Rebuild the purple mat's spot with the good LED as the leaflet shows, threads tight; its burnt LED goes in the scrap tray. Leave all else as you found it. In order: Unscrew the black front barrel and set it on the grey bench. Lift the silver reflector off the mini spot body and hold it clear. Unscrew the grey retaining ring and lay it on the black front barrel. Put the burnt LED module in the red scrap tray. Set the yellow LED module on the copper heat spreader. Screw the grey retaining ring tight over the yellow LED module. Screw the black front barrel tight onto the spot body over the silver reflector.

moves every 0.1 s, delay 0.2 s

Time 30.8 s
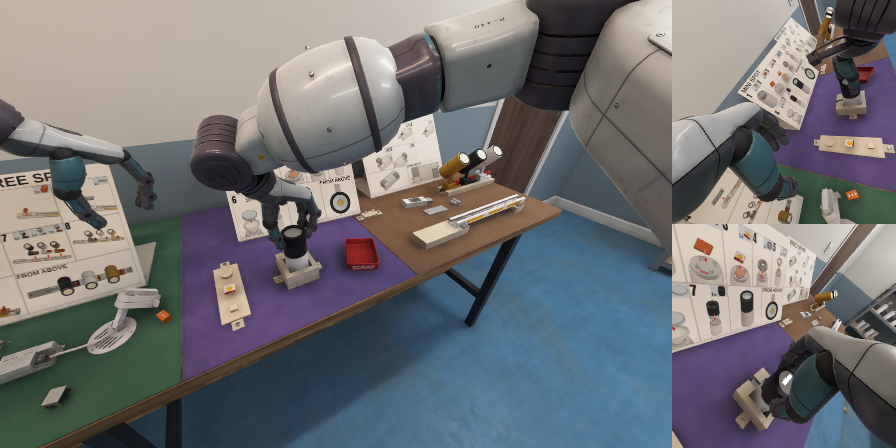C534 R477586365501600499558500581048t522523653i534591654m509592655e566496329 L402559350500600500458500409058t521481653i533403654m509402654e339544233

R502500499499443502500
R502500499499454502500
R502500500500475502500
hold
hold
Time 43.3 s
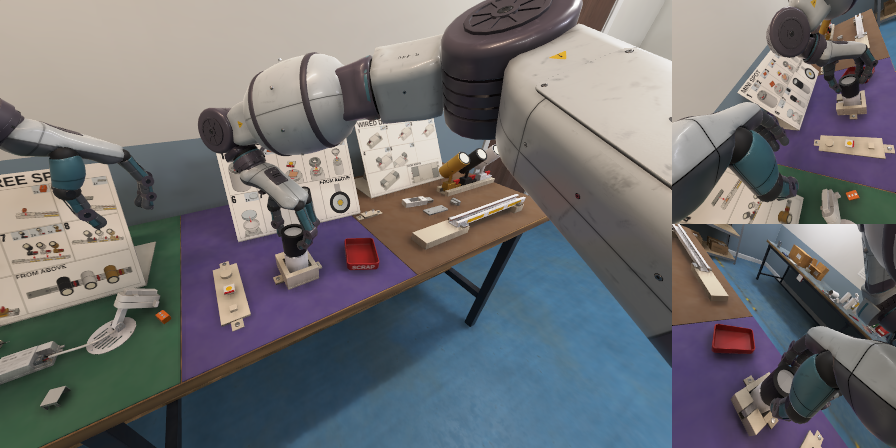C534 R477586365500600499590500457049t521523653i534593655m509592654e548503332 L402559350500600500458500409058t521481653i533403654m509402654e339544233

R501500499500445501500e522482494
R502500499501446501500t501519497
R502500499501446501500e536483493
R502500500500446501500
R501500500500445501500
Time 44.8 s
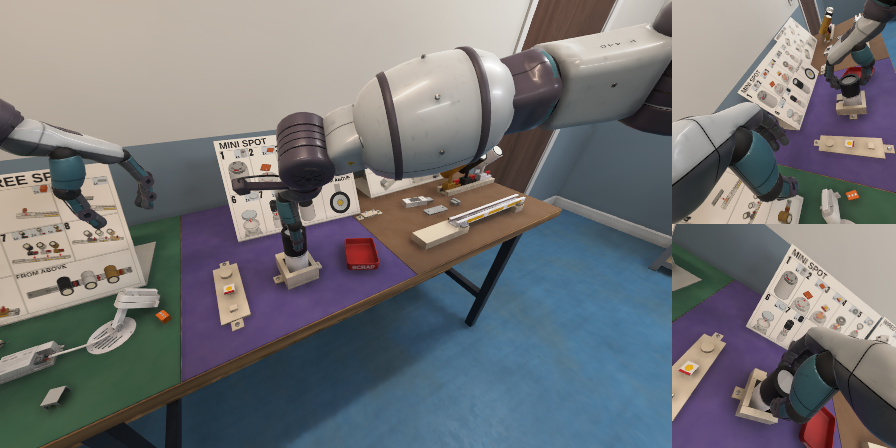C534 R478585365501600501468500595048t521523653i534593654m509592654e598502325 L402559350500600500458500409058t521481653i533403654m509402654e339544233

hold
hold
R500499500
hold
R500499499
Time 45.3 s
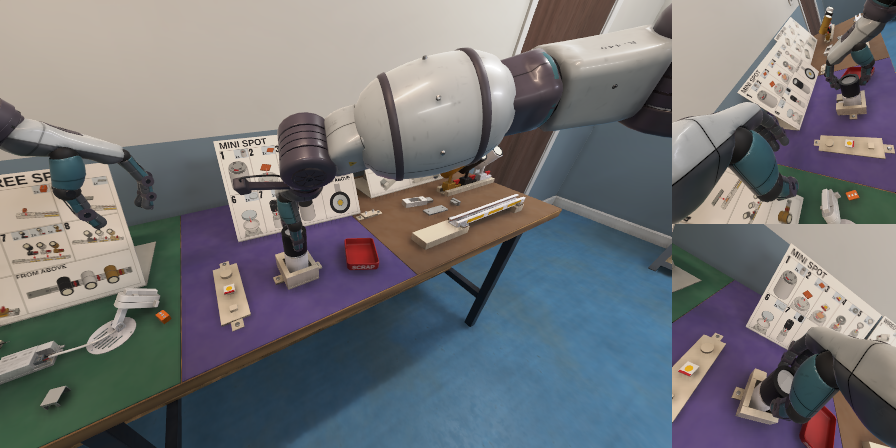C534 R478585365500600500469500595048t521523653i534593654m509592654e598502325 L402559350500600500458500409058t521481653i533403654m509402654e339544233

hold
hold
hold
R499498500
R499494500
R499489500
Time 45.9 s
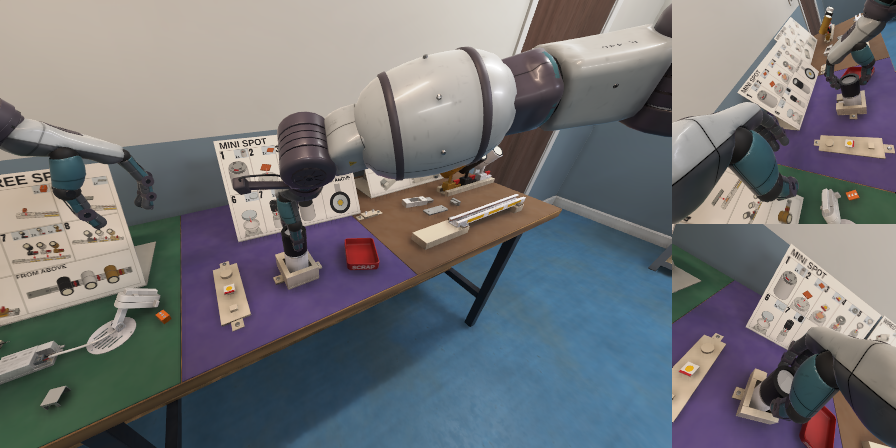C534 R478585364500600500469500595048t521523653i534593654m509592654e598502325 L402559350500600500458500409058t521481653i533403654m509402654e339544233

R500484500
R500480500e502489495
R500477500
R500477499e504496497
R500477499500501500500e505505500
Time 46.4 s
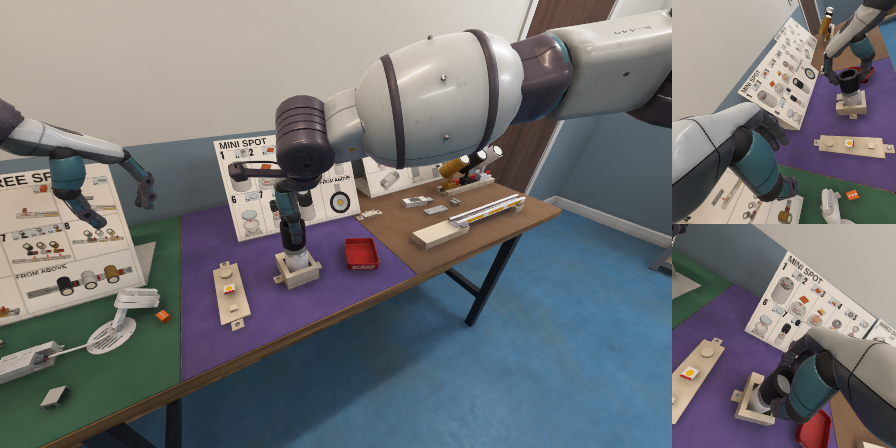C534 R477579364500600500469500595048t521523653i534593654m509592654e598499323 L402559350500600500458500409058t521481653i533403654m509402654e339544233

R503479499500509500500t502519497e498501501
R506482499499520500500e489490500
R508488497500531500500e480494505
R510494495500539499500e472499509
R511500495500543499500
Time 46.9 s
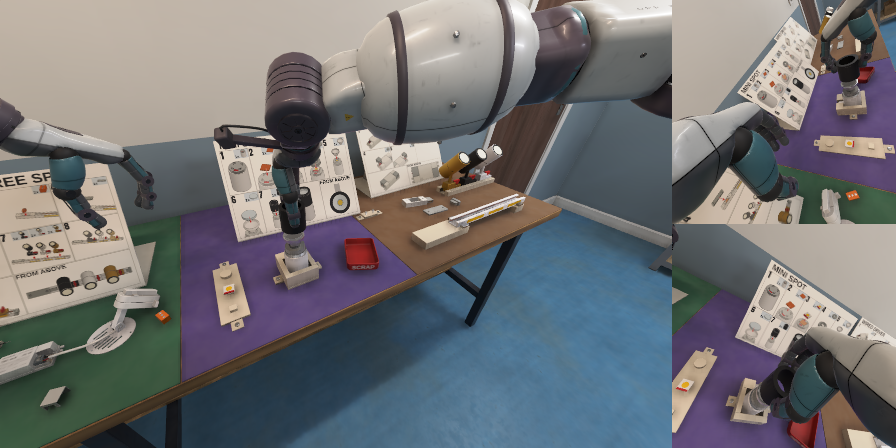C534 R479568364500600500482500598048t521523653i534593654m509592654e598498323 L402559350500600500458500409058t521481653i533403654m509402654e338544233

R511501496500544498500e462486505
R511501495500544498500e461482502
R511500494501544498500e465486502
R512502495501544498500e468494504
R513503496500544498500e469487499
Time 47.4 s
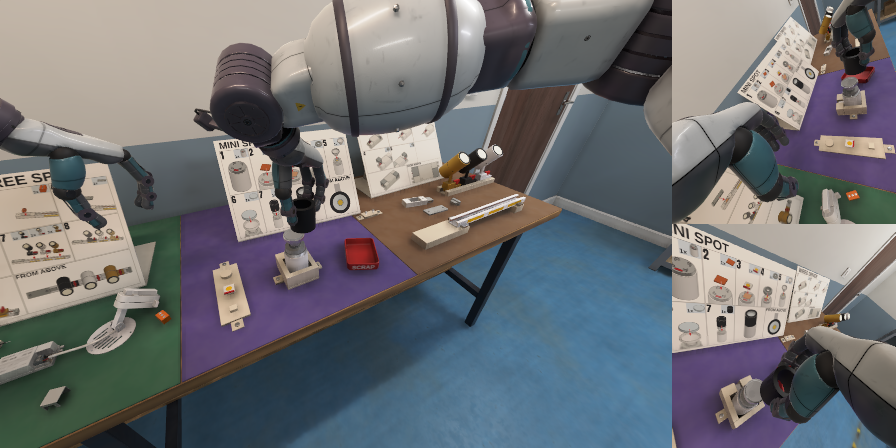C534 R484567362499600499553501585048t522523653i534593654m509592654e583494325 L402559350500600500458500409058t521481653i533403654m509402654e339544233

R513506496499544498500e473488498
R513507495499544498500e477490498
R515511494500544499500e486498501
R517517494500543499500e493506504
R519530494499537499500
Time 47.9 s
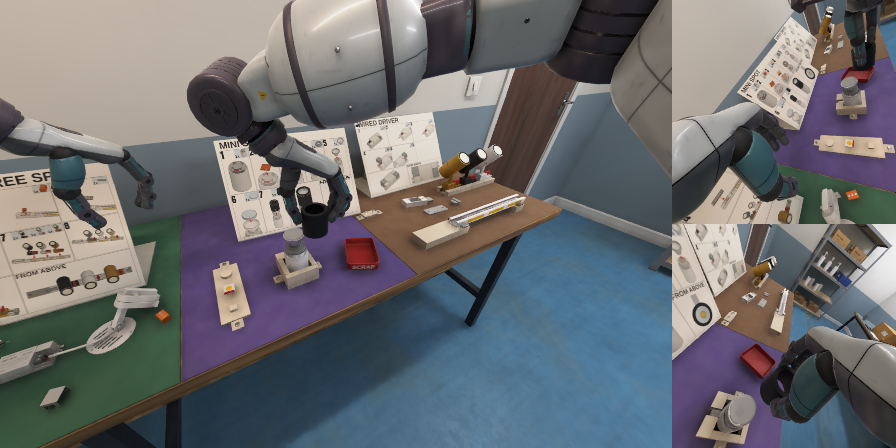C534 R492569359499600500599501514048t522523653i534593654m509592654e570489326 L402559350500600500458500409058t521481653i533403654m509402654e339544233

R519541494499530499500
R518546494499523499500
R516544494499517499500
R512539495499512500500e507518506
R508534497500508500500e504515505
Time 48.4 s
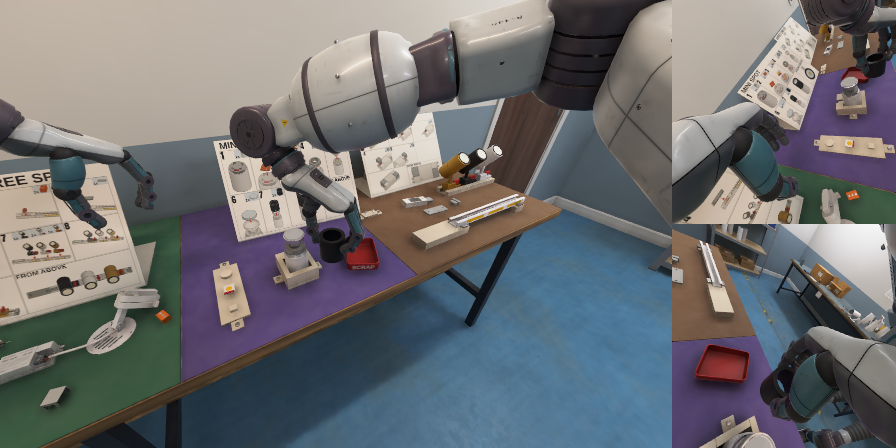C534 R500585356500600500593500462048t522523653i534593654m509592654e572497329 L402559350500600500458500409058t521481653i533403654m509402654e339544233

R504528498
R501524499500501500500
R500519500
R500513500
R500506500
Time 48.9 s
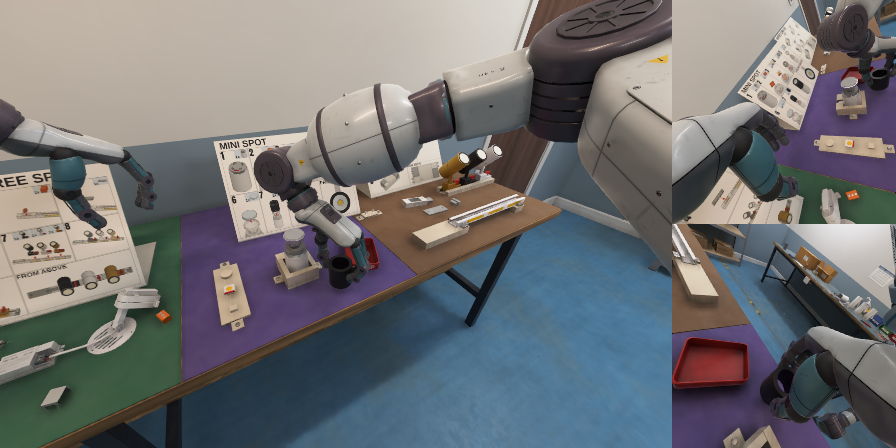C534 R504603354500600500587500450048t522523653i534593654m509592654e574507333 L402559350500600500458500409058t521481653i533403654m509402654e339544233

hold
R500500500
hold
Rt501515497i499492499m500494498
Rt500505500i500497500m500498500
Rt500499500i500501500m500501500
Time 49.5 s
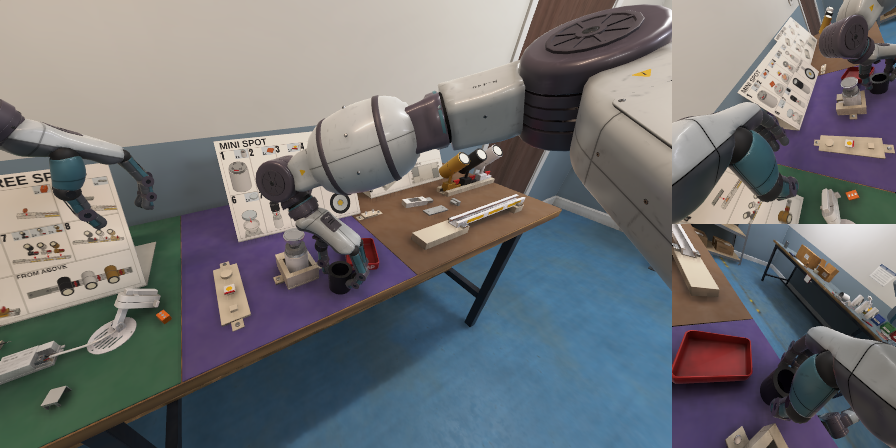C534 R504606354500600500587500451048t522523653i534593654m509592654e574508333 L402559350500600500458500409058t521481653i533403654m509402654e339544233

hold
Ri500501500m500501500
Rt500499500i500501500m500501500
Rt500497500i500503500m500503500
Rt500495500i500505500m500505500
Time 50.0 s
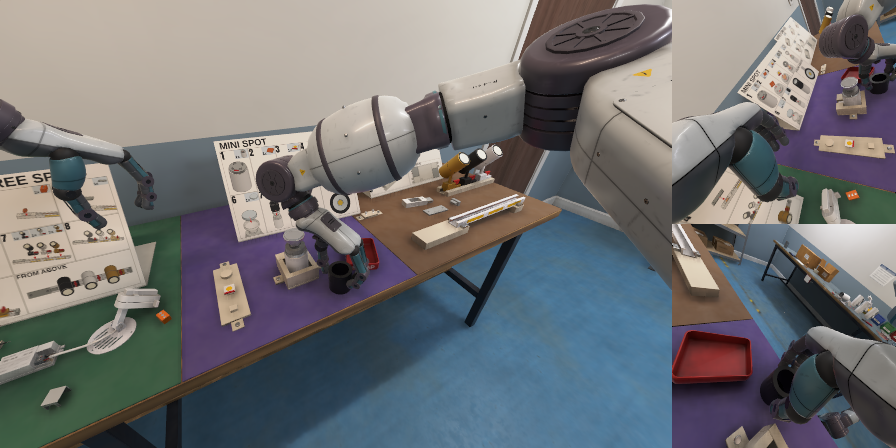C534 R504606354500600500587500451052t522521653i534595655m509594654e574508333 L402559350500600500458500409058t521481653i533403654m509402654e339544233

Rt500497500
Ri499501500m500502500
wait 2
R500499500
R500498500
R500497500
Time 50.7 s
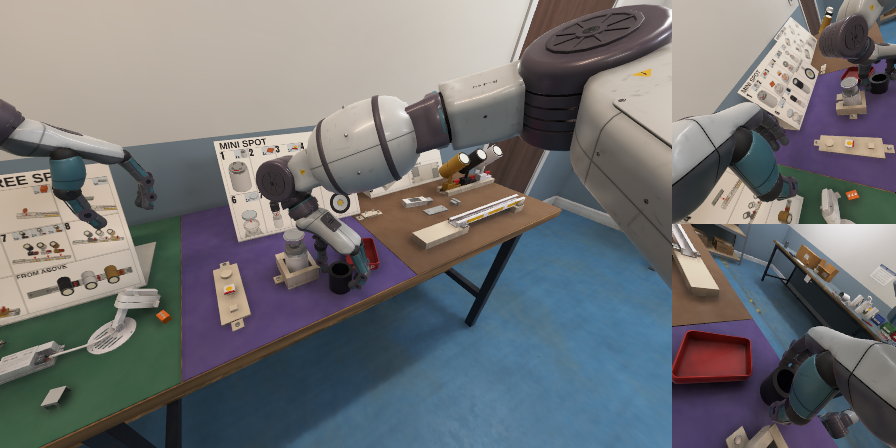C534 R504606354500600500587500451061t521517653i533599655m509598654e574508333 L402559350500600500458500409058t521481653i533403654m509402654e339544233

R500494500
R500489500
R500478500
R500468500500502500500e503481493
R497459501500511500500
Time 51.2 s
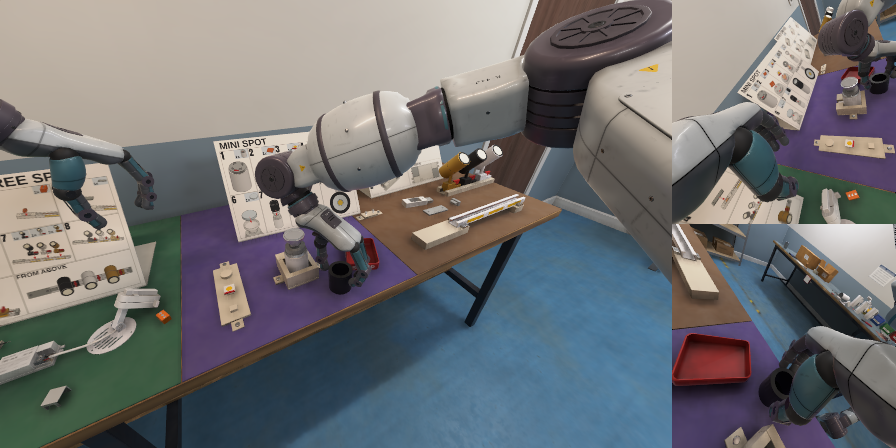C534 R504603354500600500587500451061t521517653i533598655m509598654e574507332 L402559350500600500458500409058t521481653i533403654m509402654e339544233

R494457502500522500500
R491464504500533500500
R489473505500541500500e502493497
R488479505499544500500e504494497
R488480505499545500500e510495496
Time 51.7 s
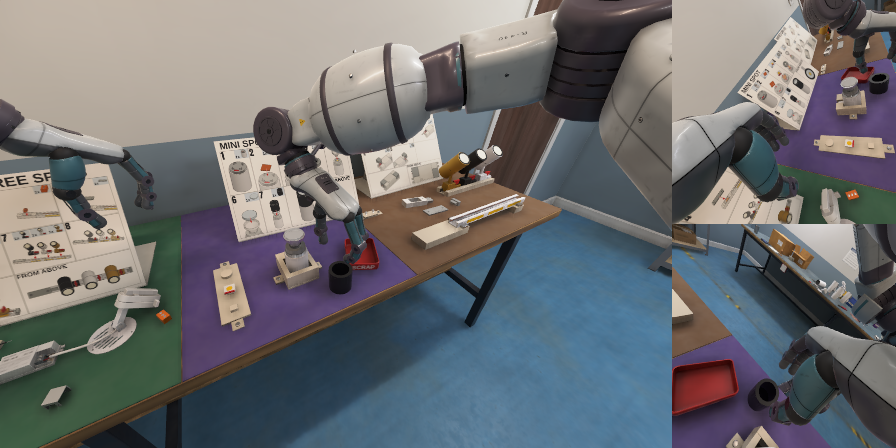C534 R502584355500600501570501428061t521517653i533598655m509598654e576499329 L402559350500600500458500409058t521481653i533403654m509402654e339544234

R488483505500545501500e516495495
R486486506500545501500e523504497
R484489507500545501500e526509498
R483494507500545501500e527508497
R480496508500545501500e529510496
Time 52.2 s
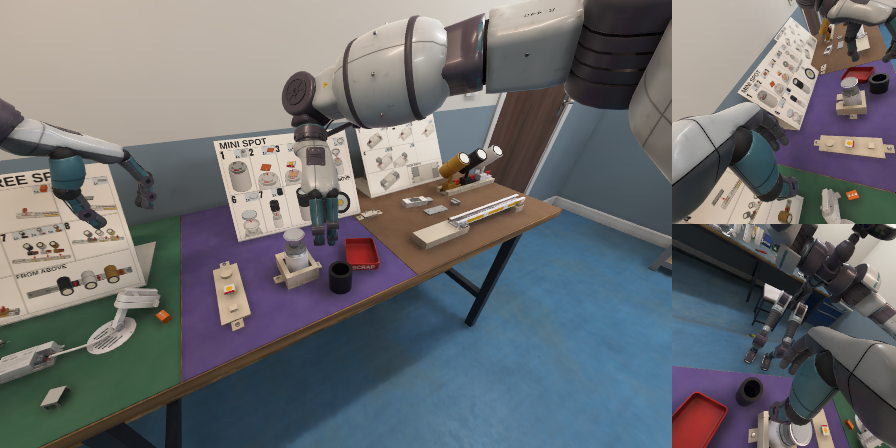C534 R495574358501600501497501400061t521517653i533598655m509598654e581496327 L402559350500600500458500409058t521481653i533403654m509402654e339544233

R478498508500545501500
R478501509500545502500e525500492
R478501509501545502500e524498491
R481504508501540502500e522502493
R484507506501533502500e516502495
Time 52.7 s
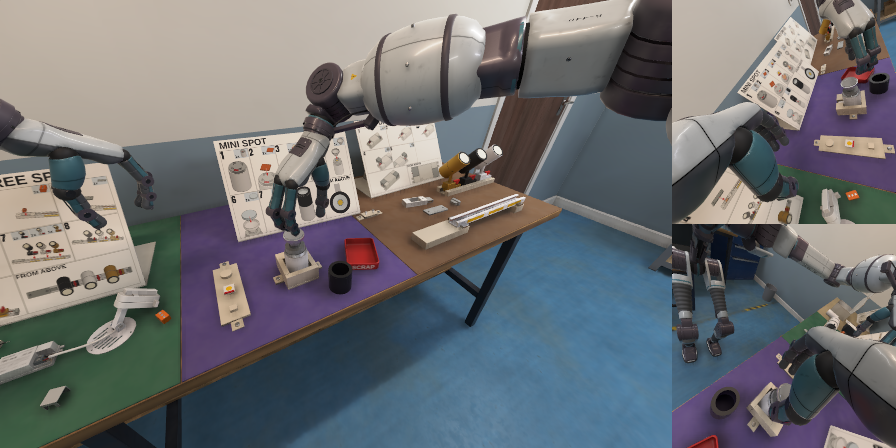C534 R485572362502600500426501433061t521517653i533598655m509598654e592498325 L402559350500600500458500409058t521481653i533403654m509402654e339544233

R489510504501522502500e511503497
R494513502501513501500e507507500
R498511501500506501500e506510502
R499506501e505509502
R500502501e503505501
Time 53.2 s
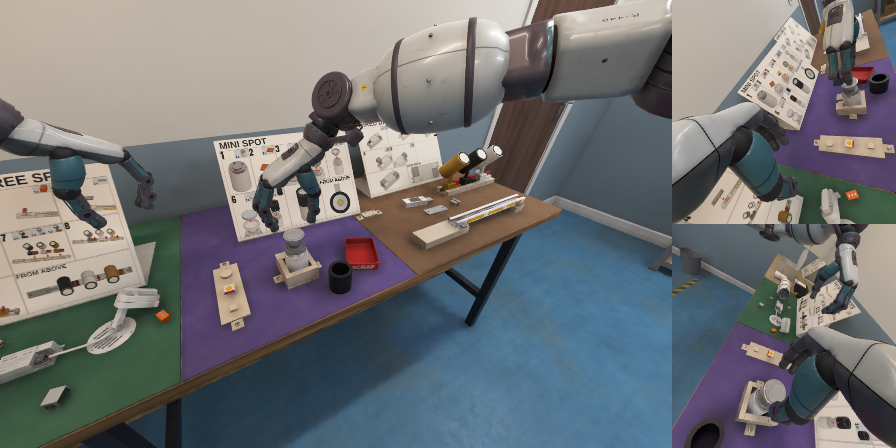C534 R477575365501600500403501477061t521517653i533598655m509598654e599498323 L402559350500600500458500409058t521481653i533403654m509402654e339544233

Re502502500
hold
hold
hold
hold
R500505500t500504500i500497500m500497500
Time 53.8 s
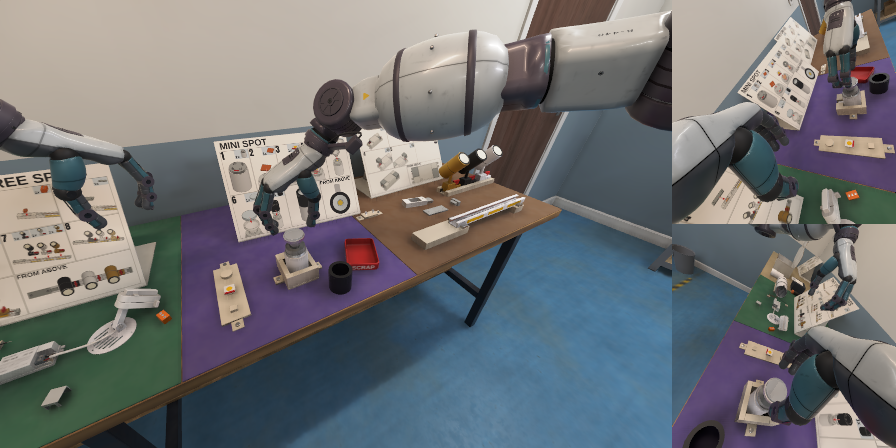C534 R477577365500600500402500479061t521517653i533598655m509598654e600501324 L402560350500600500458500409058t521481653i533403654m509402654e339544233

R500510500t500506500i500495500m500495500
R500515500t500501500i500499500m500499500
R500515500t500505500i500498500m500498500
R500513500t500501500
R500509500t500504500i500497500m500498500
Rt500510498i500494499m500494499
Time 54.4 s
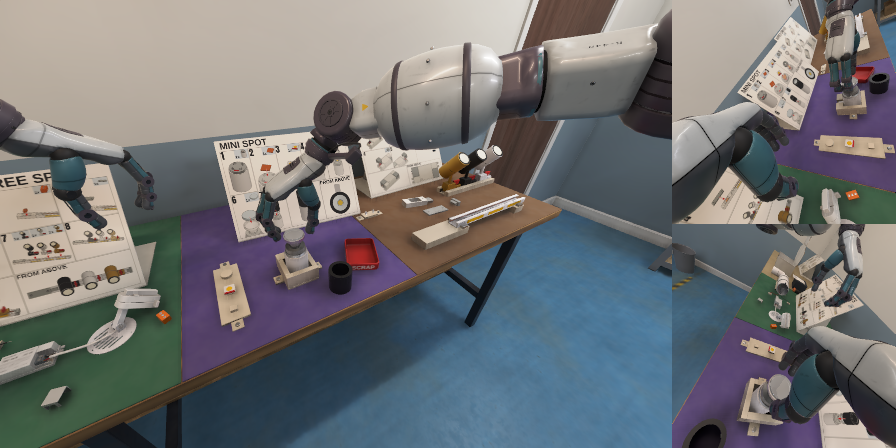C534 R477582365500600500402500479054t521521654i533596655m509595654e599503324 L402560350500600500458500409058t521481653i533403654m509402654e339544233

Rt500500499i500499500m500499500
R500500500t500498500
Rt500495501
Rm500501500
hold
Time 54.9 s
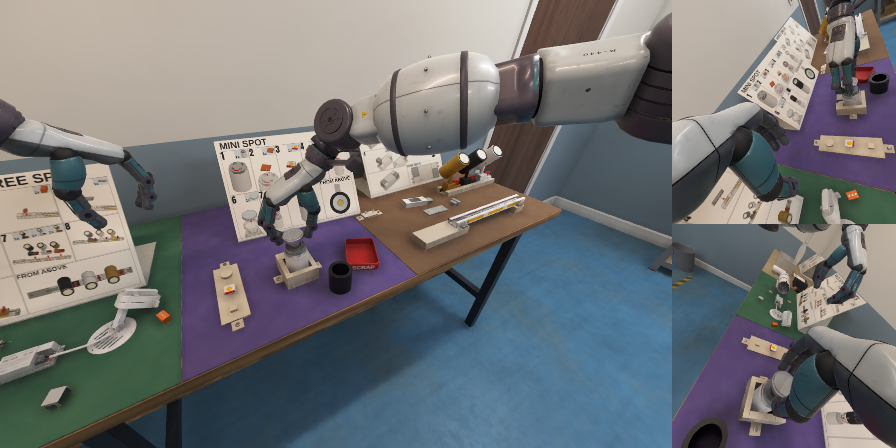C534 R477584365500600500402500479047t522525653i533592655m509592654e599504325 L402559350500600500458500409058t521481653i533403654m509402654e339544233

Rt500503500i500498500m500498500
Rt500506500i500495500m500495500
Rt500506500
Rt500505500i500495500m500495500
Rt500502500i500499500m500499500
Rt500507498i500498499m500498499
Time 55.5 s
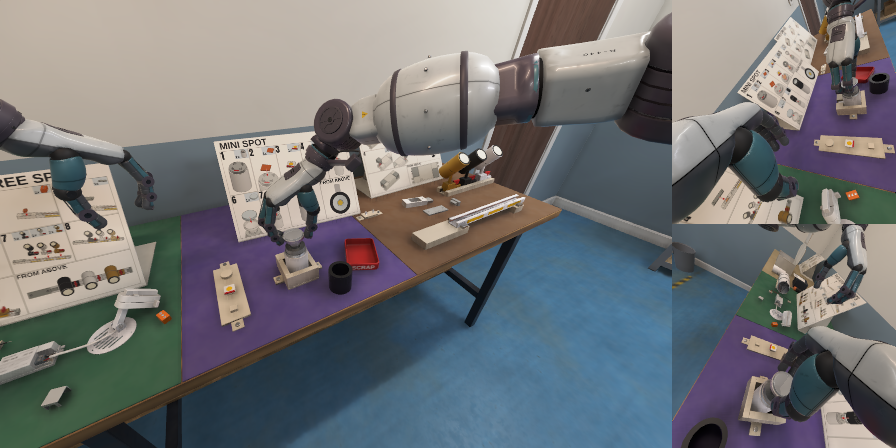C534 R477584365500600500402500479043t521526654i533590655m509590654e599504325 L402560350500600500458500409058t521481653i533403654m509402654e339544233

Rt501511498i500496499m500497499
Rt501512498i500495499m500496499
Ri499494499m500495498
R500499500
R500497500
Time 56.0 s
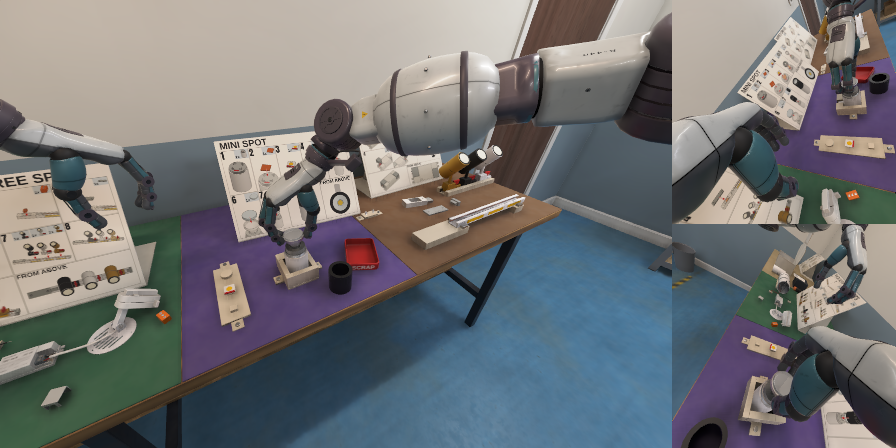C534 R477584365500600500402500479041t522527653i534589655m509589654e599504325 L402560350500600500458500409058t521481653i533403654m509402654e339544233

R500494500m500495499
R500492500
R499490500
R500487500500501500500 L502500500500501500500
R504479502500502500500 L510502502500504500500
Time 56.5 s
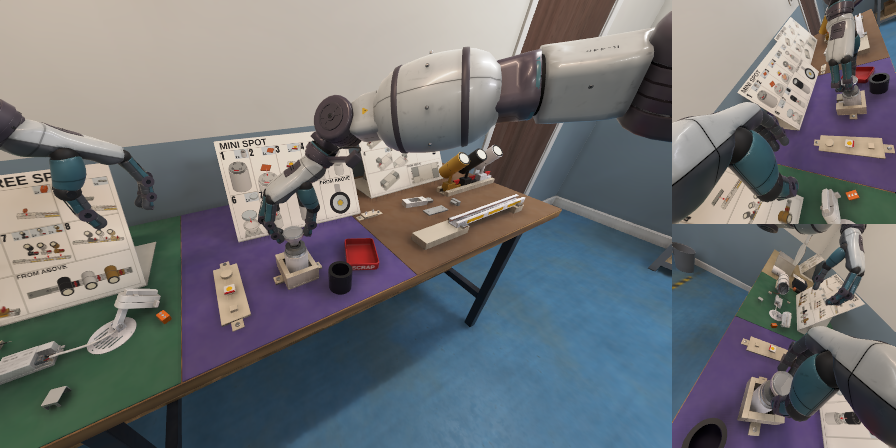C534 R477582365500600500402500479041t522527653i533589654m509589654e600503325 L402560350500600500458500409058t521481653i533403654m509402654e339544233

R511472504500503500500 L522505504500508500500
R526475510500506500500 L536508507500514500500
R541484515500510500500e535504485 L546511510500518500500
R550491519500512500500e541510483 L552512511500519500500
R552494520500512500500e539510482 L553512511500519500500
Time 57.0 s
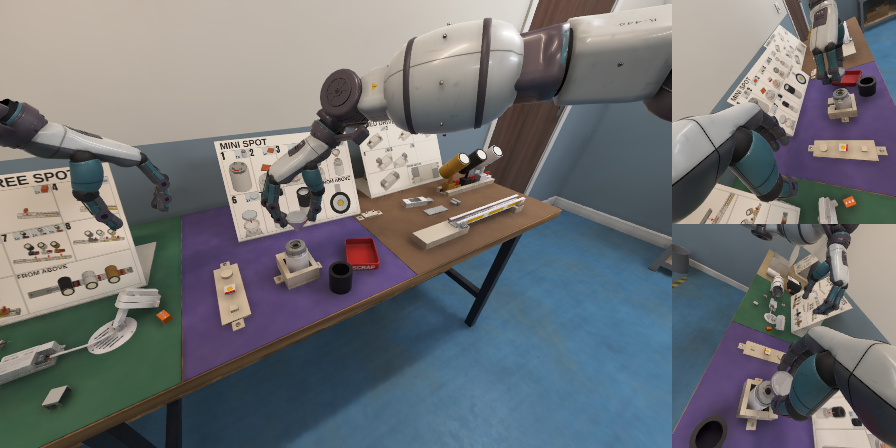C534 R482572367500600500401500484041t522527653i533589654m509589654e604499321 L410561352500600500448500414058t521481653i533403654m509402654e341546239

R550493519500512500500e537513483 L552511510500519499500e518506538
R548493518500512499500e535513482 L550512510499519499500e520506538
R549493519500513499500e531507481 L550511510500520500500e522507539
R549493519500513500500e528505480 L551512510500520500500e526509540
R550492519500512500500e529513482 L551512510500519500500e528509540
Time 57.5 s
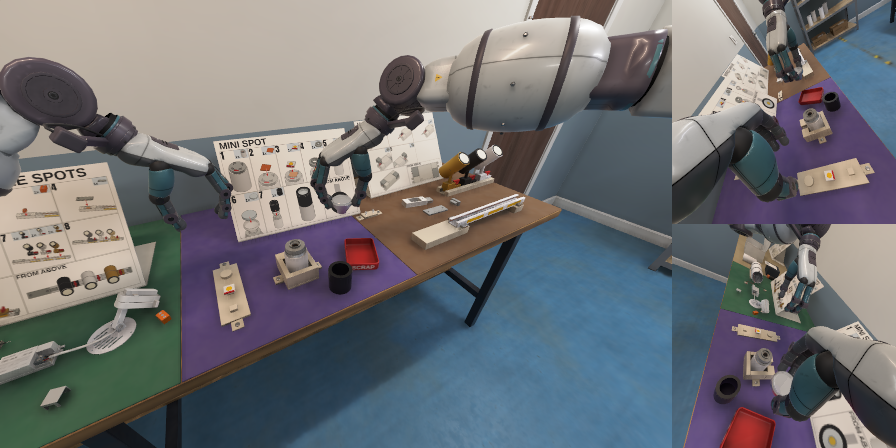C534 R508567377500600500400500505041t522527653i533589654m509589654e624505312 L437567357500600500422500437058t521481653i533403654m509402654e349549258

R550492519500512499500e526514483 L551512510500519499500e531509540
R550494519500512499500e523509482 L551512510500519499500e533509539
R549493519500512500500e520504482 L549512510500519500500e535508538
R549492519500512500500e520509483 L541515508500516500500e530508530
R549493519500513499500e518514486 L531518506500511500500
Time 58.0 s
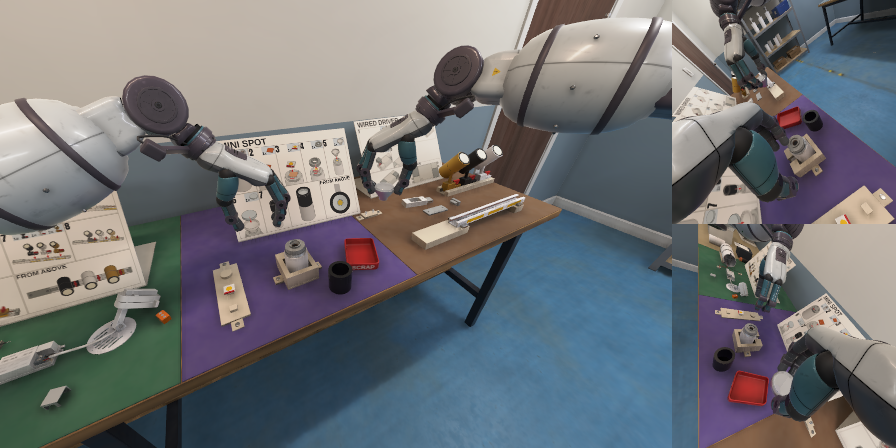C534 R534564386500600500404500528041t522527653i533589654m509589654e638510302 L463573362500600500405500468058t521481653i533403654m509402654e364554279

R549494518500513499500e516510486 L517519503500506500500
R547492518501512499500 L506516501
R543492516501511499500 L500510500
R536494513500509499500 L499505500500500499500
R528496511500507499500
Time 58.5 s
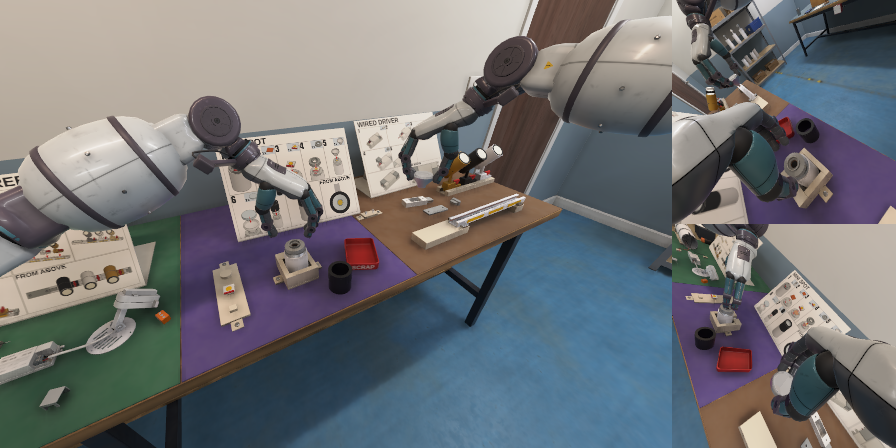C534 R559560396499600500412500548041t522527653i533589654m509589654e647515294 L477582365500600500401499486058t521481653i533403654m509402654e374558288

R519498508500505500500 L500501500
R510499504
hold
R500499500501500499500
hold
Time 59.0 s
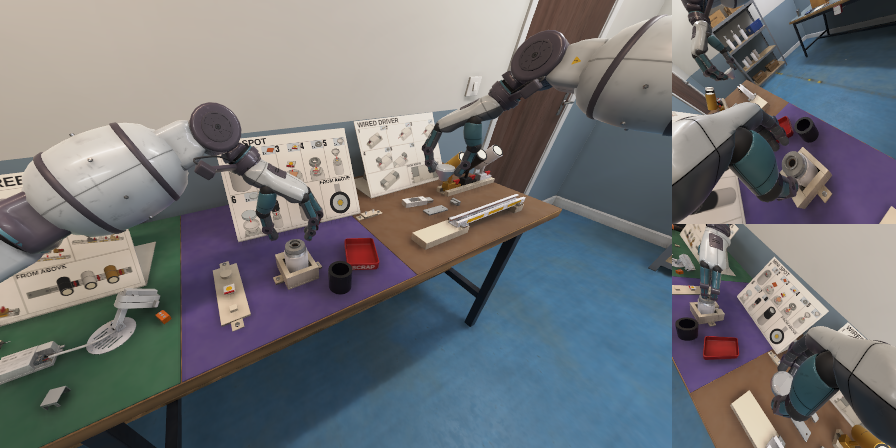C534 R573558401499600500419500558041t522527653i533589654m509589654e650516291 L477583365500600500401500486058t521481653i533403654m509402654e374559288

hold
hold
L502505500t500497500i500503500m500503500
L504510500i500501500m500502500
L505515500t500499500m500501500
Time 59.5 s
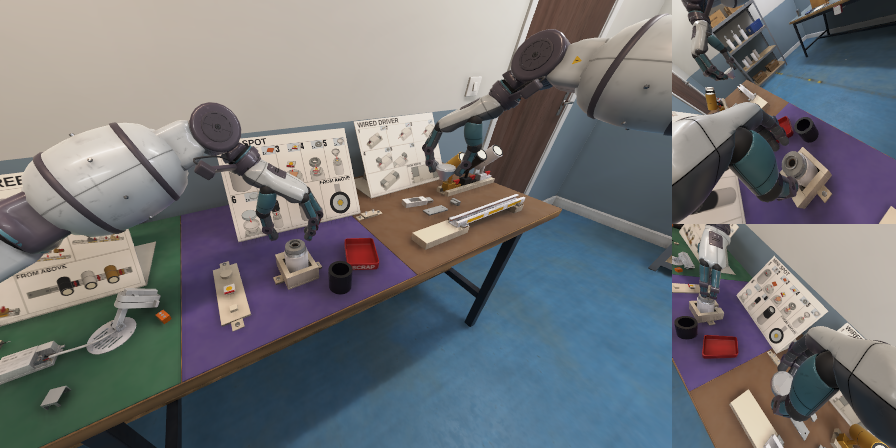C534 R573558401500600501419500558041t522527653i533589654m509589654e650516291 L477583365500600500401500486058t521481653i533403654m509402654e374559288

L503516500m500501500
L501515500t500496500i500502500m500502500
L500510500t500499500i500501500m500501500
L500505500t500498500m500501500
Lt500501500i500501500
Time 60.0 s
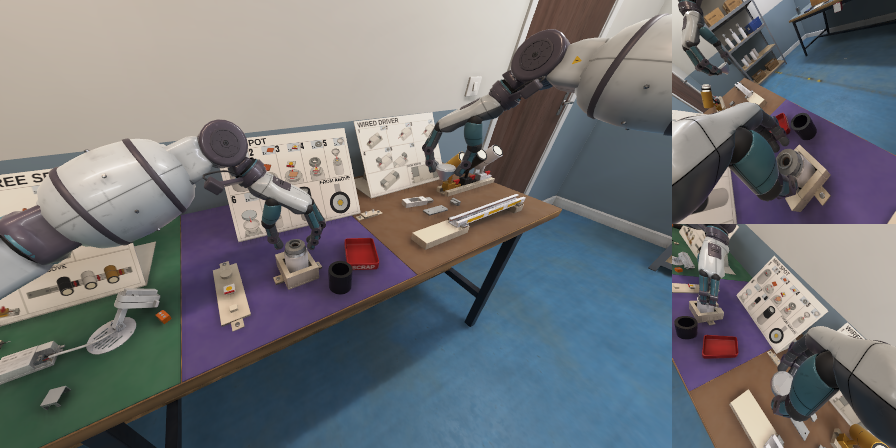C534 R573558401500600501419500558041t522527653i533589654m509589654e650516291 L479590365500600500401500486052t521478653i533405654m509406654e375563288

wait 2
L500500500500499500500t500497500i500502500m500503500
L500500500500498500500t500494500i500506500m500507500
L500500500500498500500t500490500i500509500m500510500
L500500500500498500500t500491500i500506500m500505500
L500500500500497500500t500501500i500499500m501500500
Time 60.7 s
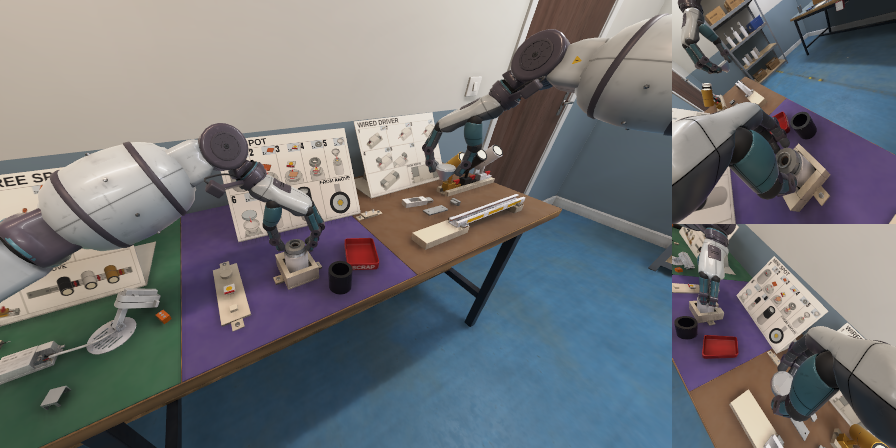C534 R573558401500600501419500558041t522527653i533589654m509589654e650516291 L479591365500600500401500484042t521474653i533411654m509412655e375564288

L500501500500496500500t501489498i500504499m500505498
L500501500500487500500t502477494i499511497m500511496
L500500500500476500500t503468490i498516496m499516494e487493489
L500500500501467501500t504469491m499514495
L500500500501462501500t507468491i498515497m499517495
